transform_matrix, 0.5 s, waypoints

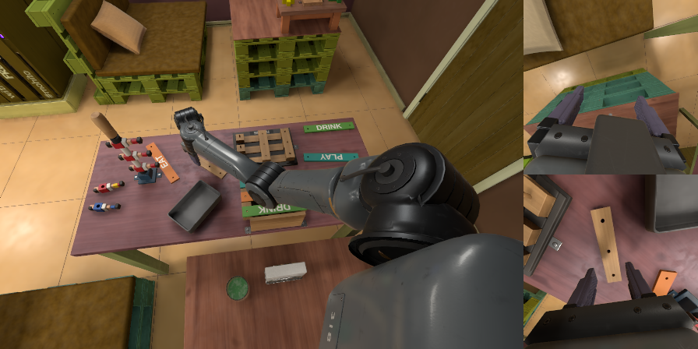R 574 -475 58, 0 0 -100, 24 97 0, 52. L 609 250 111, 0 0 -100, 0 -100 0, 94. Base. Head -71 60. Camera 182 -62 829, 16 -47 -87, -94 -33 0
right matrix: -0.970 0.243 0.001 0.574 0.243 0.970 -0.003 -0.475 -0.002 -0.003 -1.000 0.058; gripper: 0.052
left matrix: 1.000 0.000 0.000 0.609 0.000 -1.000 0.000 0.250 0.000 0.000 -1.000 0.111; gripper: 0.094
base: 0.000 0.000 0.000
head: -1.235 1.054

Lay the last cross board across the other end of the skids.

right matrix: -0.970 0.243 0.000 0.574 0.243 0.970 -0.003 -0.475 -0.001 -0.003 -1.000 0.023
